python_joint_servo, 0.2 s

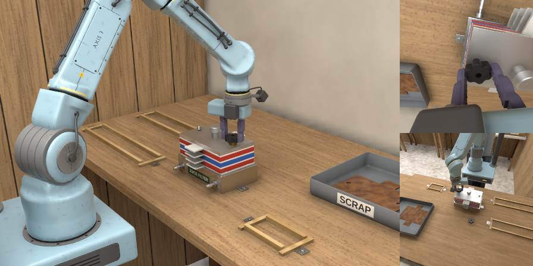R joints -19 32 -30 111 9 51 119, 527 -32 138, 0 0 -100, -39 92 0, 35. Torso joints 522. Base. Camera -273 -1059 634, 52 78 -35, 82 -57 -5
arm.servo_j([-0.326, 0.554, -0.532, 1.933, 0.165, 0.887, 2.076])
arm.gripper.move(0.035)
torso.move(0.522)
base.move(0.000, 0.000, 0.000)

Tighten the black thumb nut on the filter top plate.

arm.servo_j([-0.344, 0.554, -0.556, 1.944, 0.185, 0.877, 2.137])
arm.gripper.move(0.000)
